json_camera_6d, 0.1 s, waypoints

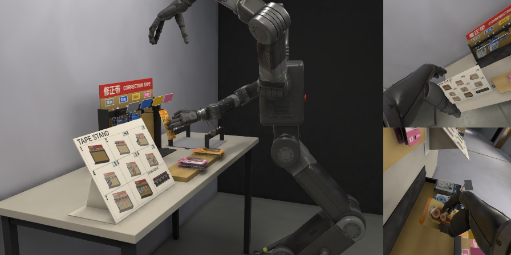R -100 -6 1986, -85 31 42, -45 -3 -89, 30, tips 15 19 124, 24 65 125, 6 64 125, -10 42 56, -22 42 51. L -74 -304 1421, 1 98 20, 97 4 -25, 96, tips 15 12 123, 21 -106 124, 4 -106 125, -13 -107 122, -28 -104 102. Base. Camera 542, -1 -98 -19
{"right": {"position": [-0.100, -0.006, 1.986], "rotation": [0.265, 0.950, -0.164, -0.450, -0.029, -0.893], "gripper": 0.030, "thumb": [0.015, 0.019, 0.124], "index": [0.024, 0.065, 0.125], "middle": [0.006, 0.064, 0.125], "ring": [-0.010, 0.042, 0.056], "little": [-0.022, 0.042, 0.051]}, "left": {"position": [-0.074, -0.304, 1.421], "rotation": [0.258, -0.192, 0.947, 0.966, 0.041, -0.255], "gripper": 0.096, "thumb": [0.015, 0.012, 0.123], "index": [0.021, -0.106, 0.124], "middle": [0.004, -0.106, 0.125], "ring": [-0.013, -0.107, 0.122], "little": [-0.028, -0.104, 0.102]}, "base": [0.000, 0.000, 0.000]}

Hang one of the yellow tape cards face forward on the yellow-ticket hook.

{"right": {"position": [-0.150, -0.003, 2.001], "rotation": [0.062, 0.995, -0.077, -0.420, -0.044, -0.906], "gripper": 0.015, "thumb": [0.017, 0.044, 0.118], "index": [0.022, 0.052, 0.121], "middle": [0.006, 0.053, 0.121], "ring": [-0.010, 0.042, 0.056], "little": [-0.021, 0.041, 0.051]}, "left": {"position": [-0.074, -0.304, 1.421], "rotation": [0.258, -0.190, 0.947, 0.966, 0.043, -0.255], "gripper": 0.096, "thumb": [0.015, 0.012, 0.123], "index": [0.021, -0.106, 0.124], "middle": [0.004, -0.106, 0.125], "ring": [-0.013, -0.107, 0.122], "little": [-0.028, -0.104, 0.102]}, "base": [0.000, 0.000, -0.001]}
